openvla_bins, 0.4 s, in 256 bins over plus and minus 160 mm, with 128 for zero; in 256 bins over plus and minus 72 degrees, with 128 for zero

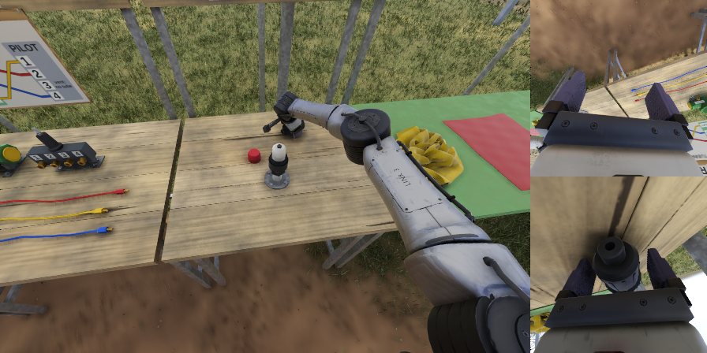R 113 -217 867, 21 19 96, -57 -77 28, 82. L -481 268 52, -2 56 83, -90 -37 23, 94. Base. Head -39 53. Camera 590, 0 -61 -79

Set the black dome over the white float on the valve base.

128 128 128 128 128 128 137 128 128 128 128 128 128 255 128 128 128 128 128
